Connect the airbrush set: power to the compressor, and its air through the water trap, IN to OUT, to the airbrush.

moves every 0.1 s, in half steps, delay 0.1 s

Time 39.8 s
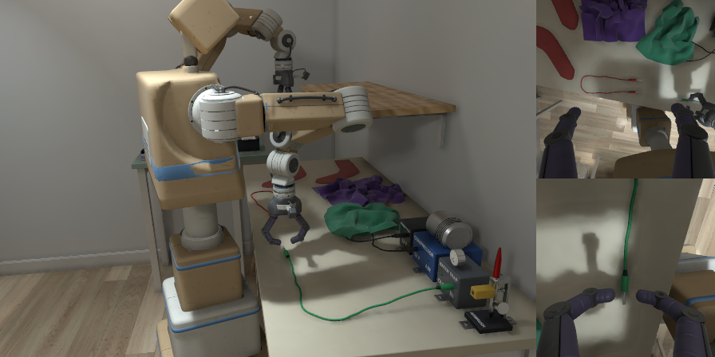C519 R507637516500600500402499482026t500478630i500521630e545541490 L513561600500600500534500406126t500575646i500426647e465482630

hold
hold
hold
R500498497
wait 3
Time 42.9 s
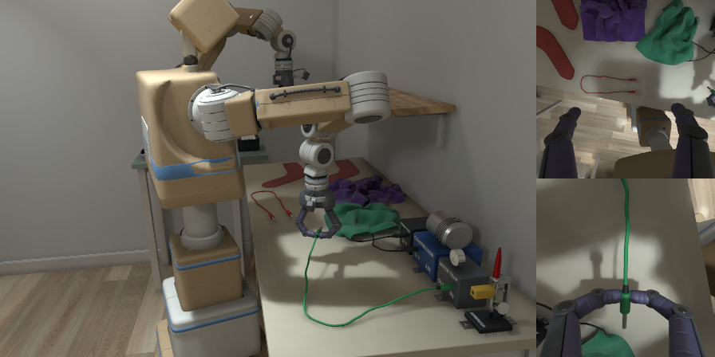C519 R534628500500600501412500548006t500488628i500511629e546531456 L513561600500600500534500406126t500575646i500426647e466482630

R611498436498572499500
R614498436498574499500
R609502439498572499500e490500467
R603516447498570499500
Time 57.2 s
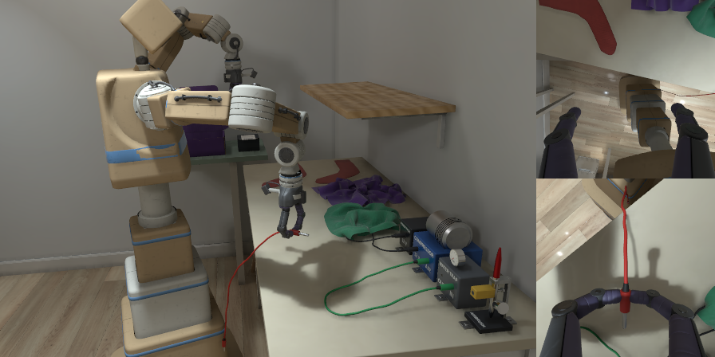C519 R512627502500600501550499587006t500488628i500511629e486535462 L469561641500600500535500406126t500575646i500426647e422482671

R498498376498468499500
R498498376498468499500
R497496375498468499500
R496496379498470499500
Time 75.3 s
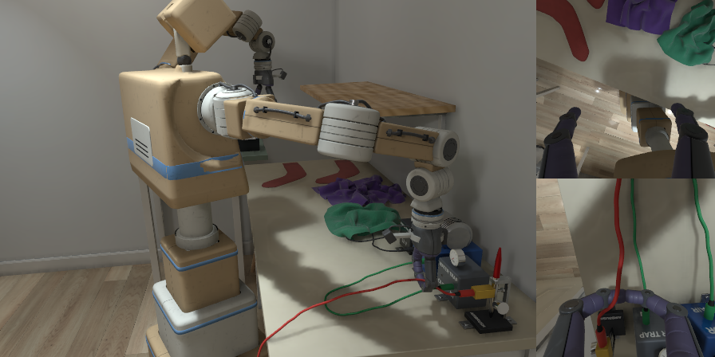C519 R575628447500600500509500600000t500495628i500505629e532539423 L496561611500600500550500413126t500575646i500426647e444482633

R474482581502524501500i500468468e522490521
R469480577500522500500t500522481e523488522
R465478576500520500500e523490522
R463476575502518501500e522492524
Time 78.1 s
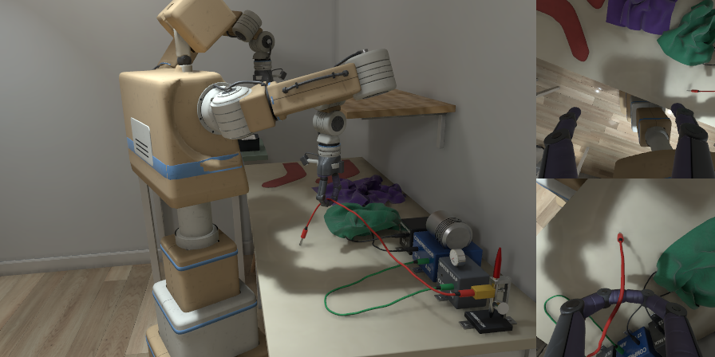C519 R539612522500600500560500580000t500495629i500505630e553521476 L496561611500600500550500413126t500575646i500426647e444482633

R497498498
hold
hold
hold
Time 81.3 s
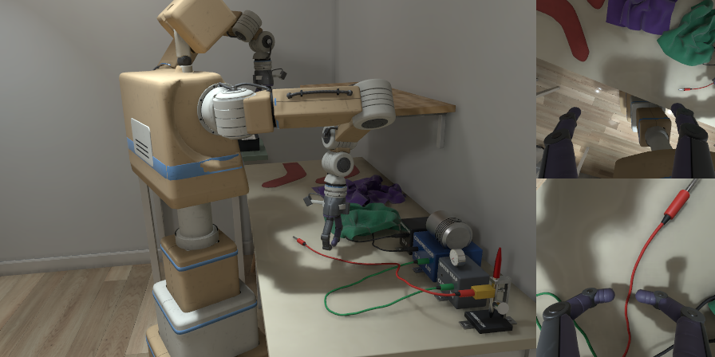C519 R537638510493599484531517594026t500478630i500521631e554536481 L496561611500600500550500413126t500575646i500426647e444482632

R471480531507408498500e494478551
R473480532507408498500
R473480532506408502500
R474480531505408504500
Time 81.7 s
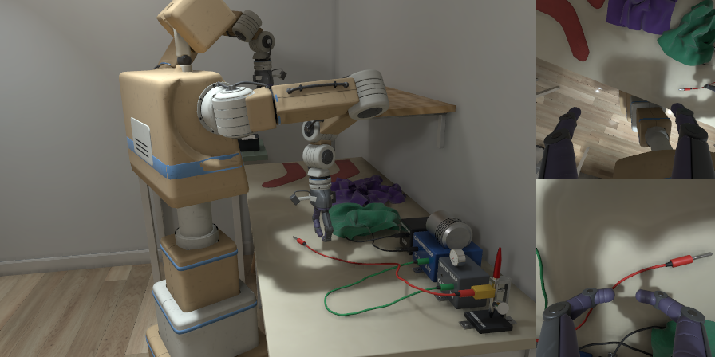C519 R532634517504599488464512593026t500478630i500521631e553532491 L496561611500600500550500413126t500575646i500426647e444482633

R475480529505408504500
R475480529506408505500e492480521
R474480528505410506500
R475482529504408505500
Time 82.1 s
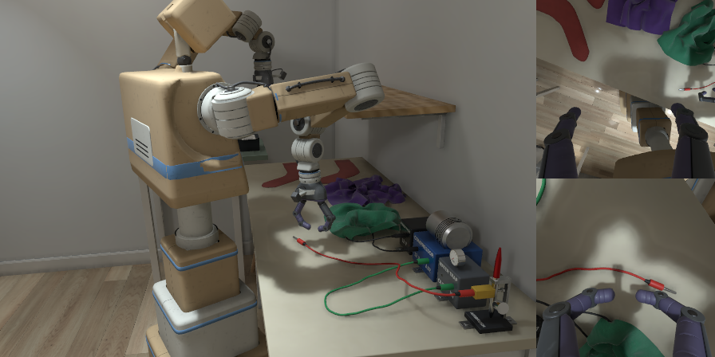C519 R527630524506600496414507550026t500478630i500521631e551528496 L496561611500600500550500413126t500575646i500426647e444482632

R475488529502406507500
R477498528502408507500
R479510524501414506500e497504518
R484518521501420506500e493508522
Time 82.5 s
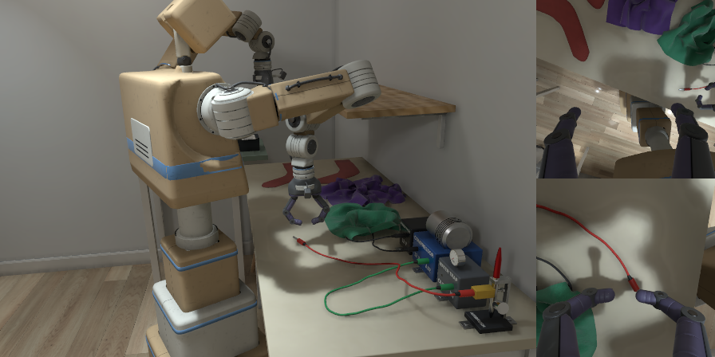C519 R522630530503600500401503486026t500478630i500521631e550528500 L496561611500600500550500413126t500575646i500426647e444482633

R488524516499434504500e495518516
R489526512499448504500e499524512 Le501506498
R492522504500470503500
R496516502502486501500
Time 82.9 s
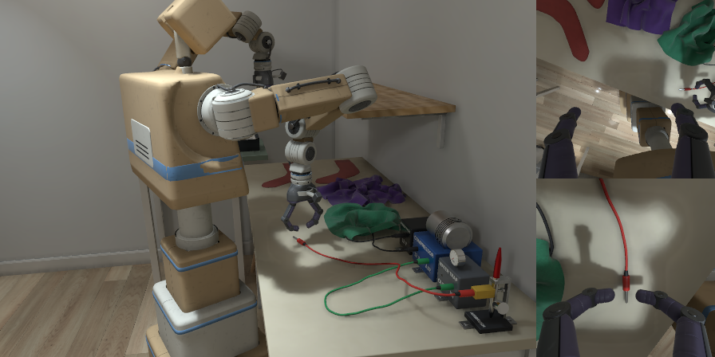C519 R520635533500600500413500450026t500478630i500521631e549532503 L496561612500600500550500413126t500575646i500426647e444482633

R497514498
R500504500501500498500
hold
hold
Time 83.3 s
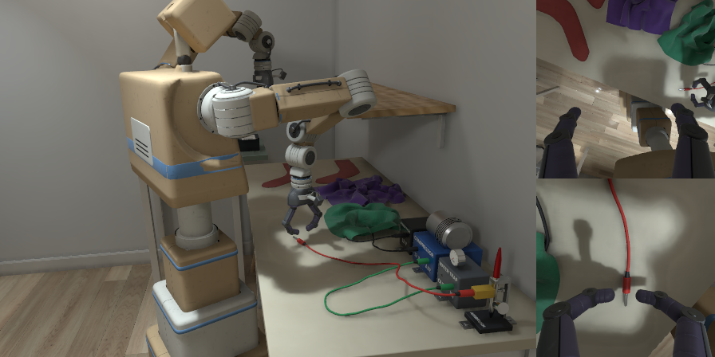C519 R520637533500600500414500449026t500478630i500521631e549533503 L496561612500600500550500413126t500575646i500426647e444482633

R499522494500502500500
R500542493500504500500
R501542496
R500530497t500506500i500495500
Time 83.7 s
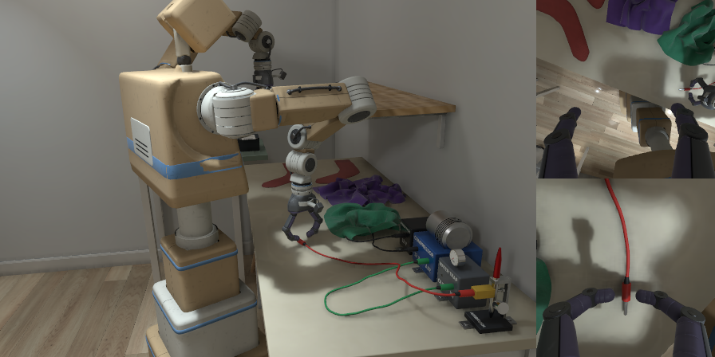C519 R521644532500600500413500450026t500478630i500521631e549539503 L496561612500600500550500413126t500575646i500426647e444482633

R498518499
R498508499t500506500i500495500
R500502500i500495500
R498500499t500502500i500495500
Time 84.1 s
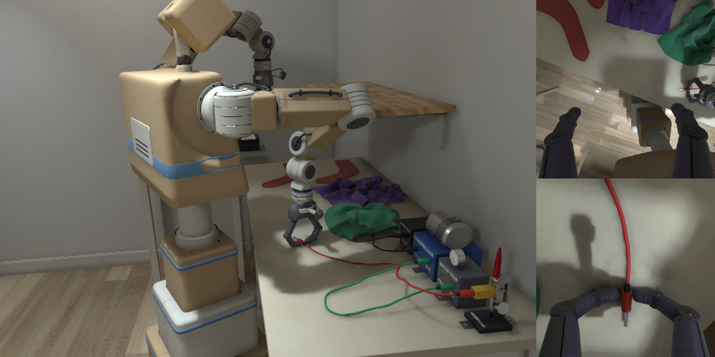C519 R521647532500600500413500450014t500484630i500515630e549542503 L496561611500600500550500413126t500575646i500426647e444482633

R498500499t500502500i500495500e500516493
R498502499t500503500i500500501e502518491
Rt500507495i500486492e500510497
Rt500516488i500474480
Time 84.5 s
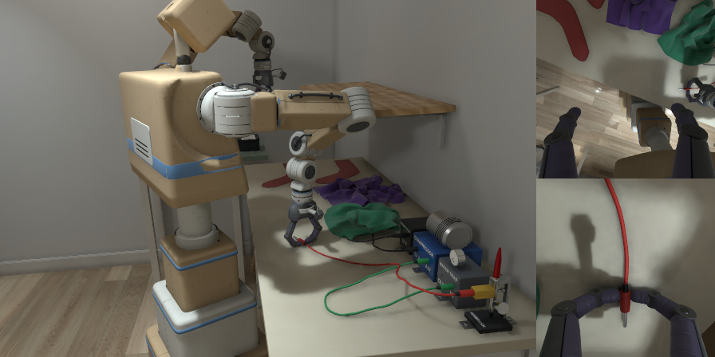C519 R521647532500600500413500450010t500486629i500513630e550543502 L496561611500600500550500413126t500575646i500426647e444482633

Rt500522482i500466468
Ri500468471
R498494499t500522484i500467472
R500472497500502500500
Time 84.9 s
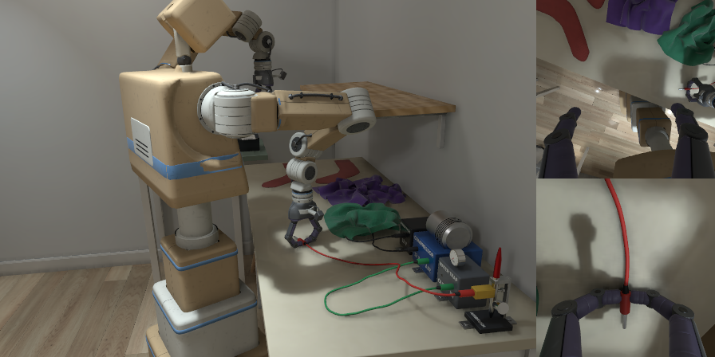C519 R521648532500600500413500450006t500488627i500511628e549544502 L496561612500600500550500413126t500575646i500426647e444482633

R500448493500506500500
R510428480500522497500
R526418462501540496500
R547428435500558493500
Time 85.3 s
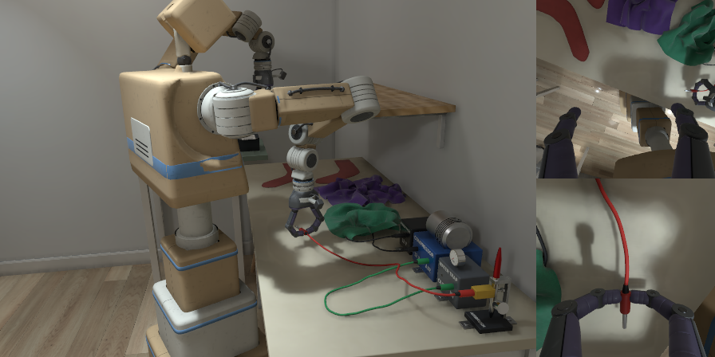C519 R524634528502600501407502464006t500488628i500511628e552533496 L496561612500600500550500413126t500575646i500426647e444482633

R563448410497572490500
R572474399494578491500
R574492395494576491500e502490391
R572498394494574491500e493494397
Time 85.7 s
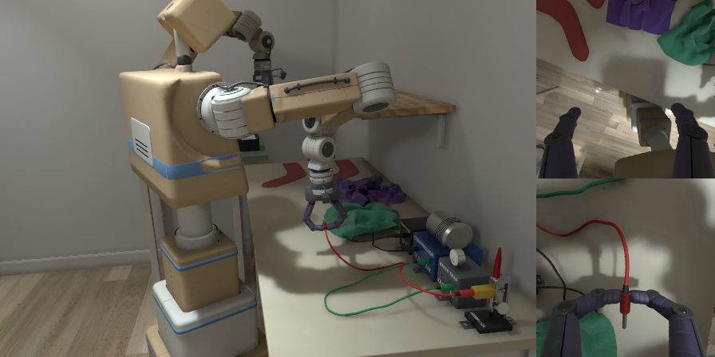C519 R538628508507600496402508518006t500488628i500511628e554528472 L496561611500600500550500413126t500575646i500426647e444482633

R572498394494574491500
R574498393494576491500
R574498393493576490500
R574498395493574490500
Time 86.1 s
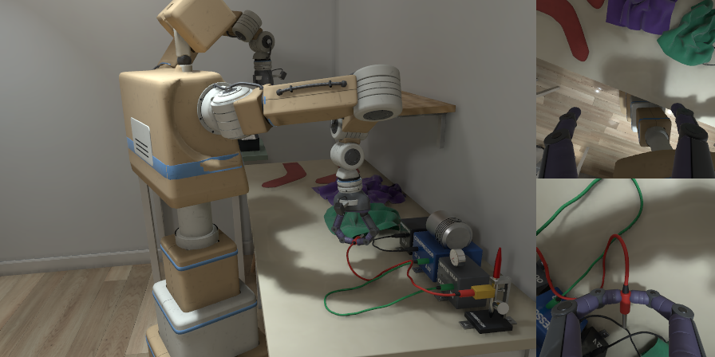C519 R555628485509599488427515567006t500488628i500511628e549528450 L496561611500600500550500413126t500575646i500426647e444482633

R574500398493572490500e477506445
R575514411493572490500e489518474
R569530432493568492500e503530500
R560540457492554494500
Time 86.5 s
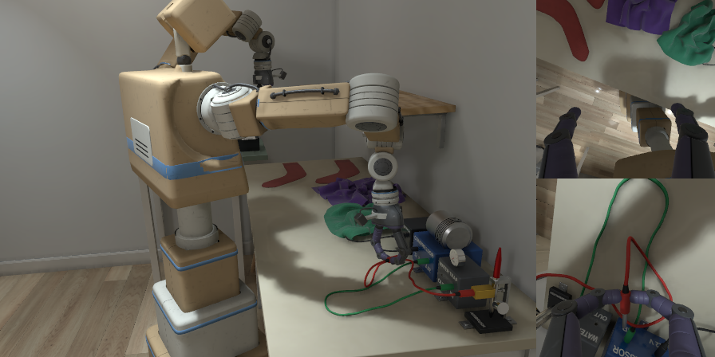C519 R570631466505598480471521593006t500488628i500511628e546532442 L496561611500600500550500413126t500575646i500426647e444482633

R550540477494540495500
R535524494497522498500e517526533
R521510498498508499500e508522519
R512502501498502499500t500523483i500466470
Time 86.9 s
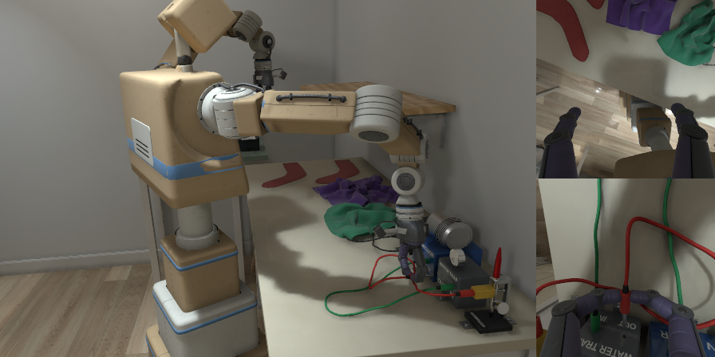C519 R579638462501597476491524597006t500488628i500511628e549537447 L496561611500600500550500413126t500575646i500426647e444482633

hold
R500496503
hold
hold
hold
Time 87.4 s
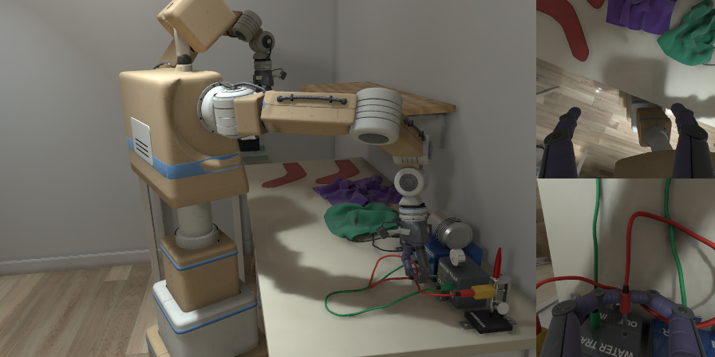C519 R580638462502597476491524597006t500488628i500511629e549538448 L496561611500600500550500413126t500575646i500426647e444482633

hold
hold
R496496502
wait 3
R506496502
R515496504
R522496504
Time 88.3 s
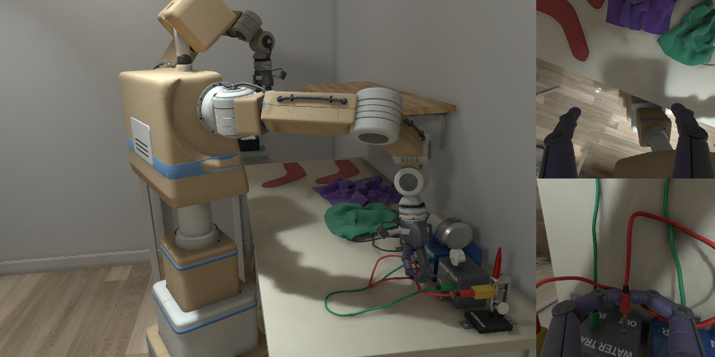C519 R581638462502597476491524597006t500488628i500511629e550538450 L496561611500600500550500413126t500575646i500426647e444482633

R524496505
R522496504
R523496502
R525496504
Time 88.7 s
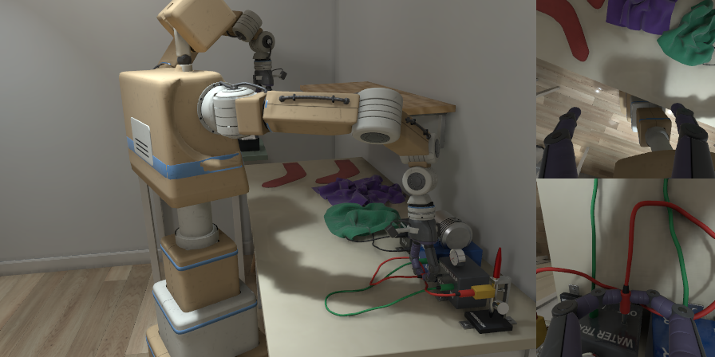C519 R586638463501597476491525597006t500488628i500511629e551539453 L496561611500600500550500413126t500575646i500426647e444482633

R529494505
R531494506
R536494505
R532496504
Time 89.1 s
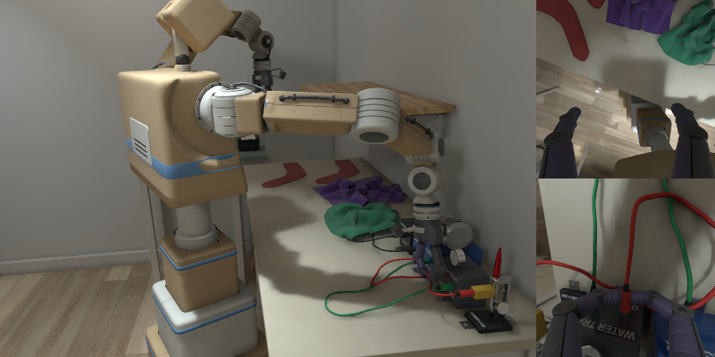C519 R589638463501597475491525596006t500489628i500511629e552540458 L495561611500600500550500413126t500575646i500426647e444482633

hold
hold
hold
R502496501
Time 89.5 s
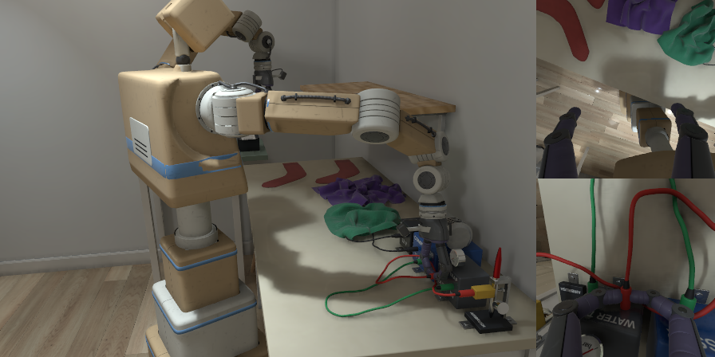C519 R591638464501597475491525596006t500489628i500511629e552540459 L496561611500600500550500413126t500575646i500426647e444482633

R494496501
R492496501
R490496500
hold
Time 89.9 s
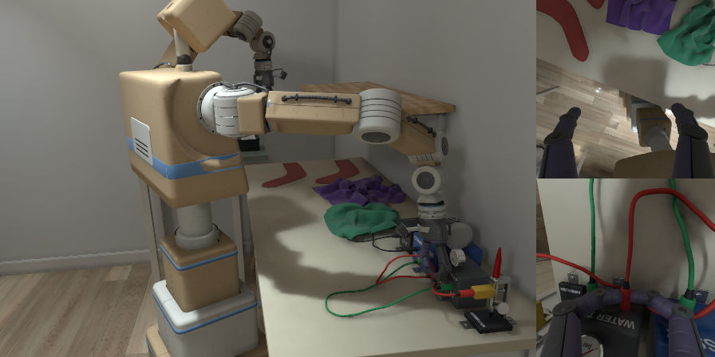C519 R591638464502597476491525597006t500489628i500511629e552539457 L497561611500600500550500413126t500575646i500426647e444482633

hold
hold
hold
R494496501500500500500t500520485i500467472
R497496500t500510493i500480487
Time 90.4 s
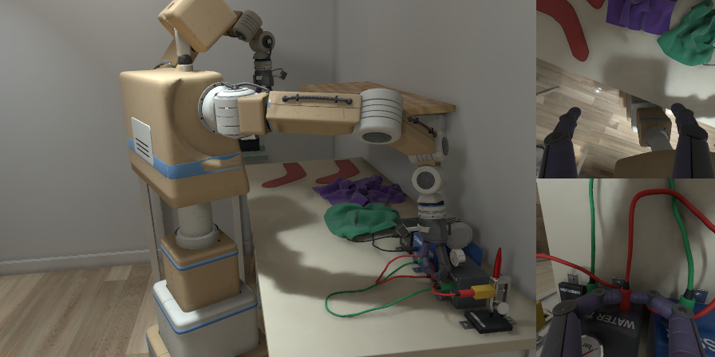C519 R591638464502597476491524597006t500489628i500511629e552539457 L496561611500600500550500413126t500575646i500426647e444482633

Rt500497500i500499498
R497496500t500492502i500507501
Rt500492502i500509501
R497494500t500493502i500509501
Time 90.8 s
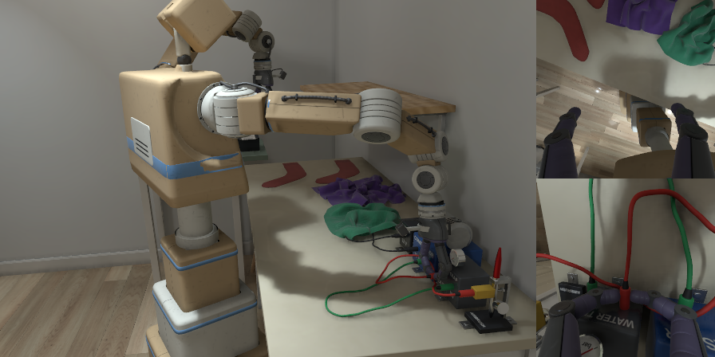C519 R591637464502597476491524597017t500482630i500515630e552539457 L496561611500600500550500413126t500575646i500426647e444482633

R491474506t500498501i500507501
R482452511t500501500
R465434516504500501500i500500501
R444426521510500500500t500494500i500504500
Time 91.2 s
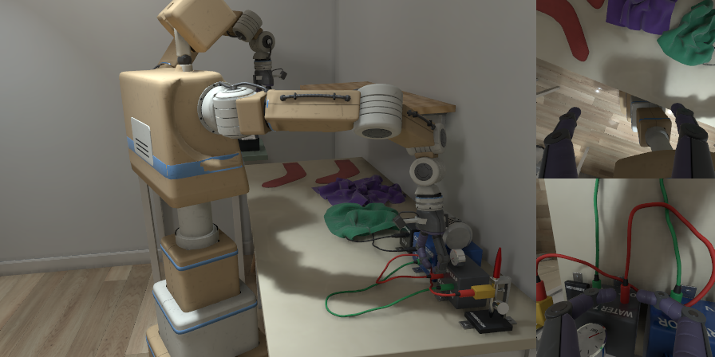C519 R588629466502597477491523597025t500481630i500522631e551534452 L496561611500600500550500413126t500575646i500426647e444482633

R419430524517500500500t500485503i500515507e467460430
R402438526523502502500t500482508i500516508e460466427
R402448524524502505500t500488506e457482427
R418460519521500506500t500494504e464496448
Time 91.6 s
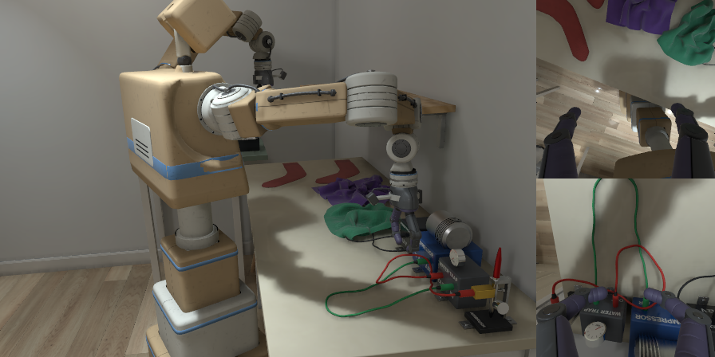C519 R570617471502600491491509599056t500464637i500536638e542528436 L496561611500600500550500413126t500575646i500426647e444482633

R438472516516500505500
R456480512510500503500i500501500
R475488506
hold
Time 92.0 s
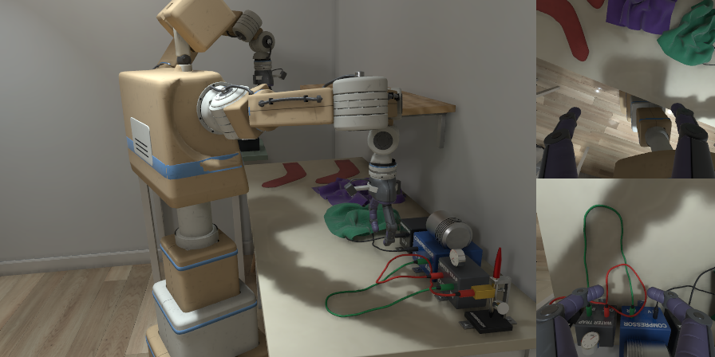C519 R561613474501600499491501600059t500462638i500538639e537529430 L496561611500600500550500413126t500575646i500426647e444482633

R496496502
R497496500502500501500
hold
hold
